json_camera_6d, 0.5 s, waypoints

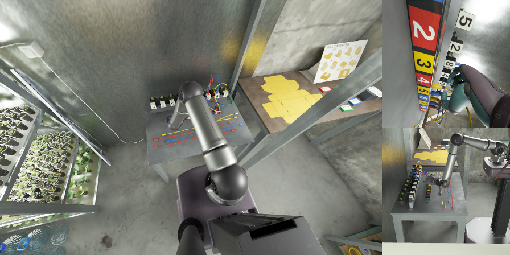R 24 -129 1003, 86 -10 50, -32 -87 37, 13, tips 18 27 107, 17 66 108, 6 44 73, -10 40 65, -22 40 57. Base. Head -12 58. Camera 854, 0 -53 -85
{"arm": {"position": [0.024, -0.129, 1.003], "rotation": [-0.405, 0.477, 0.780, -0.316, -0.873, 0.370], "gripper": 0.013, "thumb": [0.018, 0.027, 0.107], "index": [0.017, 0.066, 0.108], "middle": [0.006, 0.044, 0.073], "ring": [-0.010, 0.040, 0.065], "little": [-0.022, 0.040, 0.057]}, "base": [0.000, 0.000, 0.000], "head": [-0.217, 1.013]}

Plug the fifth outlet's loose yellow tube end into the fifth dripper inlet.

{"arm": {"position": [0.035, -0.178, 0.904], "rotation": [-0.500, 0.431, 0.751, -0.333, -0.896, 0.293], "gripper": 0.012, "thumb": [0.018, 0.028, 0.106], "index": [0.017, 0.066, 0.108], "middle": [0.006, 0.044, 0.074], "ring": [-0.010, 0.040, 0.066], "little": [-0.022, 0.040, 0.058]}, "base": [0.000, 0.000, 0.000], "head": [-0.216, 1.013]}
